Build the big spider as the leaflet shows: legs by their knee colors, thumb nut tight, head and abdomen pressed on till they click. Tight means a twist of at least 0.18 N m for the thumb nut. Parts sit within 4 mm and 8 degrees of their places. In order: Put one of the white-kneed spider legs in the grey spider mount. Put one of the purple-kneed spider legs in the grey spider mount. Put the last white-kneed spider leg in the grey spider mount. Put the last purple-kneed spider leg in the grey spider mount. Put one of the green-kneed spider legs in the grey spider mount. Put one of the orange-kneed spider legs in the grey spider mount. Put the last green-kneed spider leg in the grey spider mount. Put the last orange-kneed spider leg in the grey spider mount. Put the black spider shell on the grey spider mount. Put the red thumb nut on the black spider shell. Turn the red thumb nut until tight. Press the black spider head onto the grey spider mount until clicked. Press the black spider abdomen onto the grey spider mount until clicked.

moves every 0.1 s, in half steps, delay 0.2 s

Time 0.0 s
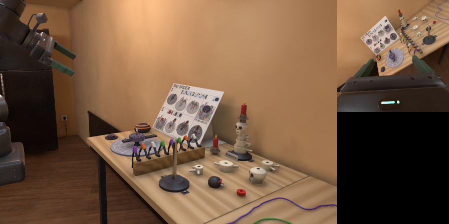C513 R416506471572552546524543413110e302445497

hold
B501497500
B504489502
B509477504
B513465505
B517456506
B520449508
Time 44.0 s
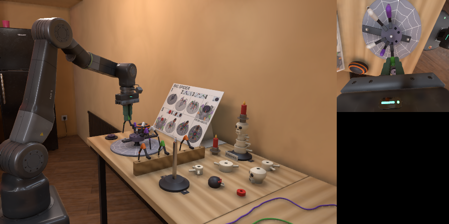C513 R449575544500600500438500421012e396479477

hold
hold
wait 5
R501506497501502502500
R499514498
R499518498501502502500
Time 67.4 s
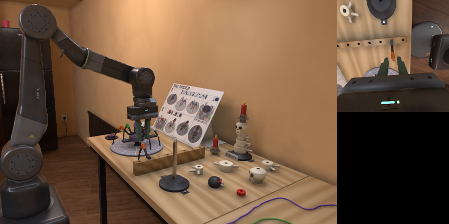C513 R475575479502600497417500445024e396474453

R497540499
R498536501
R500526500500498500476
R499512498
hold
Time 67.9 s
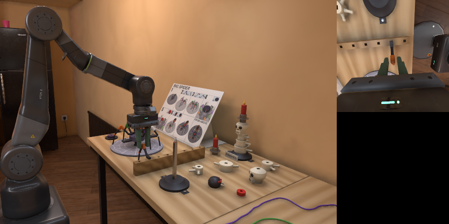C513 R475584479502600497417500445024e400475455

hold
R498500501
hold
R498496501
R498484501
R498470501502506499500
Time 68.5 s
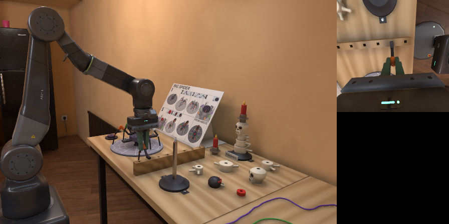C513 R475585479502600497417500444012e401475456

R495464504502528499500
R493468510502554499500
R490478517502572499500
R488486523502582499500
R485490526502584499500
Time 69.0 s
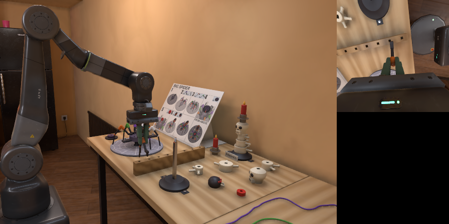C513 R474579480502600498407501462012e397475454

R484490529502584499500
R484490529502586499500
R484492529502586499500
R483492530504586498500
R483492532504586498500
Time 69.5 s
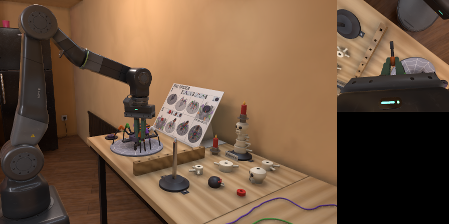C513 R471576487501600498407502538012e395474454

R483494532502586499500
R485496531502584499500
R485496531502584499500
R483494530502586499500
R483496530502586499500
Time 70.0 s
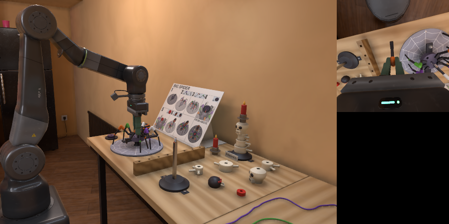C513 R467574495501600498462502593012e394474455

R483496530502586499500
R483496532502586499500
R485496531502586499500
R484498529502584499500
R484500529503584501500
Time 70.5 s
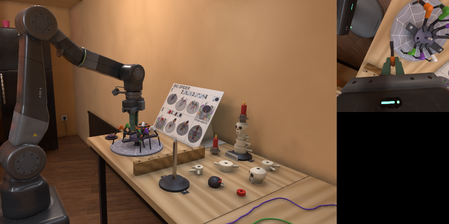C513 R462573504501600499540501592012e393474457

R484500529503586501500
R484500529502586499500
R484500527502586499500
R485502526502584499500
R488506523500582500500
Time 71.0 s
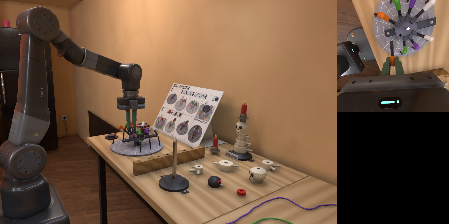C513 R458573512500600499593500536012e393475460

R490510517500574500500
R495516509502550499500
R498518501502526499500
R499512498500510500500
R499502498500504500500
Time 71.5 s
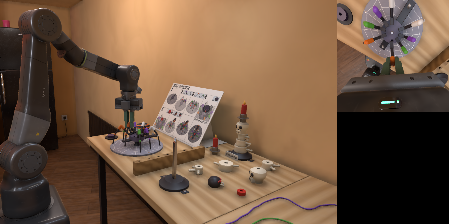C513 R455576517500600500595500470012e393475462

hold
hold
R498506501498500501500
R498514501
R500518500498498501500
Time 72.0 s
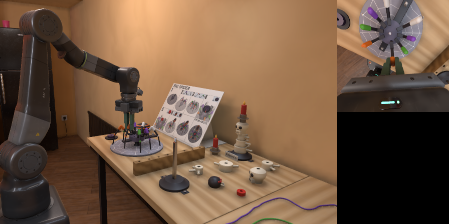C513 R455577517500600500594500465012e394475463

R499518498
R499518498
R499516498
R499510498
hold
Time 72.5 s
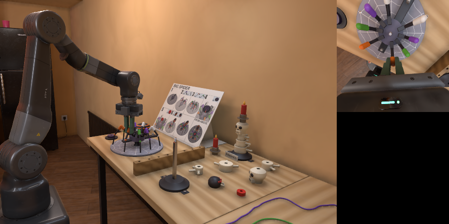C513 R455582517500600499594500466012e396476465

hold
R499500498500500500514
R499500498500500500512
hold
hold
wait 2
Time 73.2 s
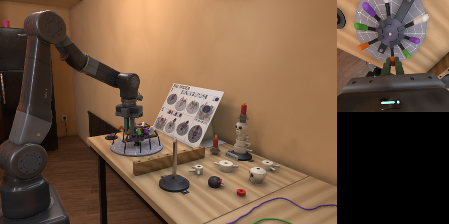C513 R455583517500600499594500466017e396476465

R498490501
R498472501
R497454503502488499500
R493440510506464499500
R485442520508440499500
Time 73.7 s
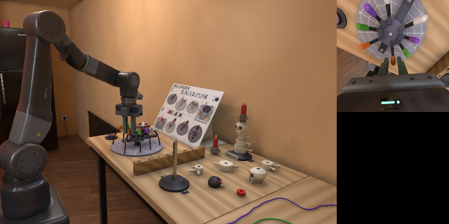C513 R455581517500600499594500466024e395476465

R479458531511424495500
R471476539512414492500
R469484543513412490500
R468490545511412486534
R468496545511412484500
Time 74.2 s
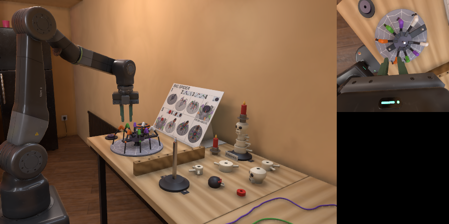C513 R451569524502600507598497521024e390474459

R468500545511412484500
R468504547510414483500
R467508548510414478500
R467510548509414476500
R466512546508414474500
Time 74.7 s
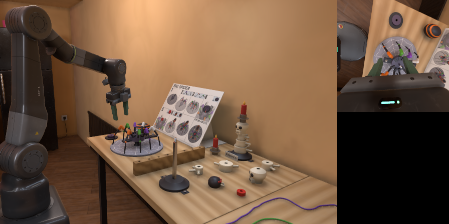C513 R442568536505598520550480584058e387474458

R468518545507414473500
R468522547507416471500
R468526547506416469500
R468532545507418466500
R469540543506418464500
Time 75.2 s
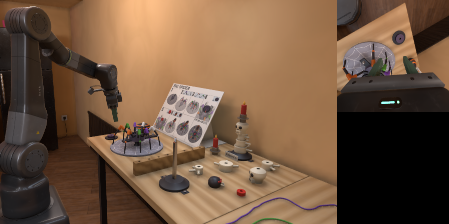C513 R433572549508594532469472591058e385474461

R471550539505420463500
R474564536504424461500
R481564526505438467500
R490554513504460479500
R497534503501480488500
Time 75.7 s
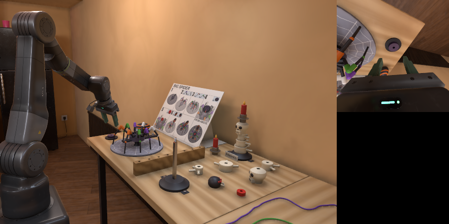C513 R425585561511589544410491542058e386476470

R499514498
hold
hold
hold
hold
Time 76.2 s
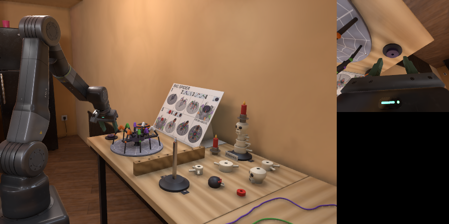C513 R424593563512588547403500523058e386478476

R502512504
R503526507
R502534510
R501532508500500500460
R502518504500500500460
R502506499500500500460
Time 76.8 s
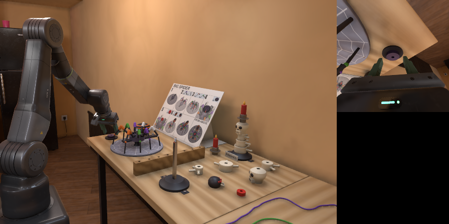C513 R424598564512588547403500524058e388480480

hold
R499498498
R499498498500500500460
R499494498500500500490
R500480500500500500490
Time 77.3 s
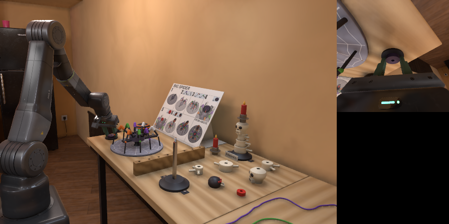C513 R425600565512588547403500524039e388481483

R503462497502500499490
R520434480500504500500
R539414465500508500500
R557404451500514500500
R569408443498520501500
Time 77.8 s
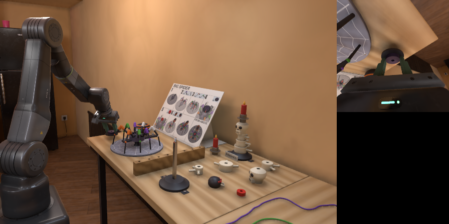C513 R426593564512588547403500525039e387478476

R577412437498524501500
R582420433500526500500
R588434428499528498500
R591456424499530498500
R579504436500524500500
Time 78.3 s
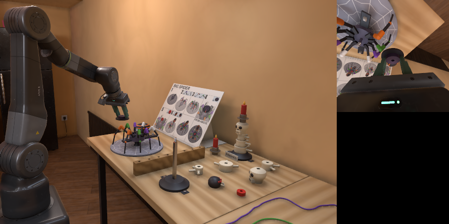C513 R445569549519588544409499541039e385474457

R558552452500516500500
R532564475499508498500
R511548491
R499526498
hold
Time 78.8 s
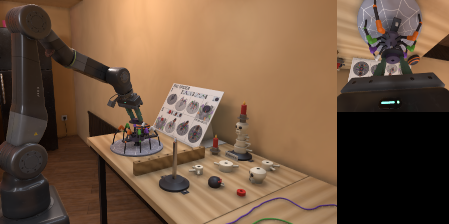C513 R462572535527588540418500557039e388474456

hold
hold
R499504498
R499510498
R499512498
R499514498
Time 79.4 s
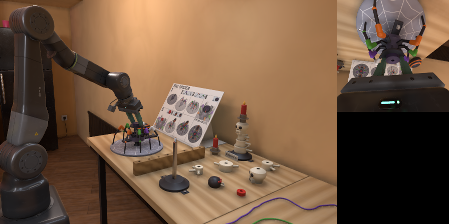C513 R462575535528588540418500557039e389474458

R499518498
R499520498
R499520498
R499518498
R499516498
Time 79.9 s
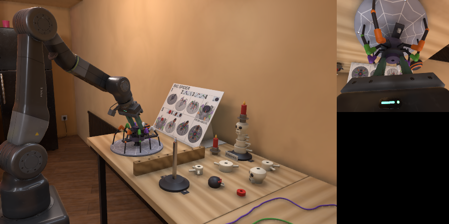C513 R462580535528588540418500557039e391475460

R499512498
hold
hold
hold
R499498498500500500514
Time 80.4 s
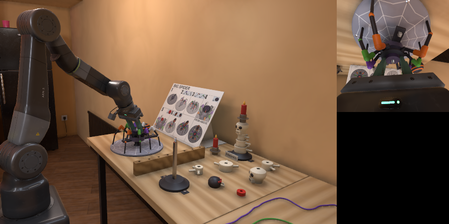C513 R462584535528588540418500557039e392475462

R499498498500500500513
hold
hold
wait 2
R499492498
R496476495
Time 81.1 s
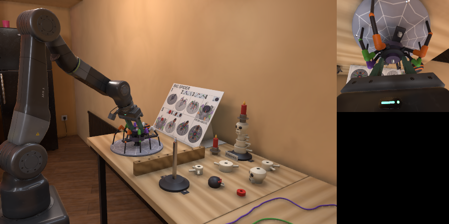C513 R462584535528588539418500557052e392475462

R499452483499500503500
R508430468497502503500
R529430448494504505500
R556450425493504508500
R577474408491504509494
